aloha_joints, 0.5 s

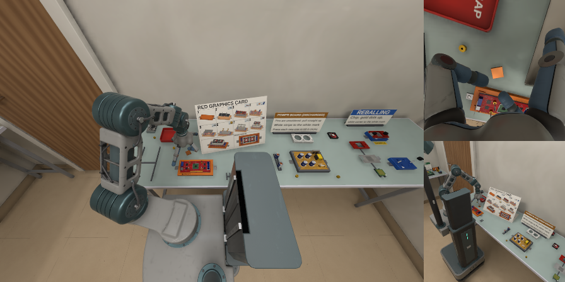R joints 14 97 28 112 -3 38 98, 95 -397 49, 2 -5 -100, -89 46 -4, 31, tips 0 -26 127, 120 0 142, 0 24 127, -120 0 141. Torso joints 582. Base. Head -90 52. Camera -60 87 747, 0 -62 -79, -100 0 0
[0.247, 1.700, 0.496, 1.950, -0.047, 0.658, 1.703, 0.19, 0.000, -0.026, 0.127, 0.120, 0.000, 0.142, 0.000, 0.024, 0.127, -0.120, 0.000, 0.141, 0.582, 0.000, 0.000, 0.000, -1.571, 0.907]

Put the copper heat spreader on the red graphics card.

[0.280, 1.649, 0.545, 1.898, 0.001, 0.698, 1.692, 0.27, 0.000, -0.032, 0.128, 0.124, 0.000, 0.138, 0.000, 0.032, 0.127, -0.124, 0.000, 0.138, 0.582, 0.000, 0.000, 0.000, -1.570, 0.907]
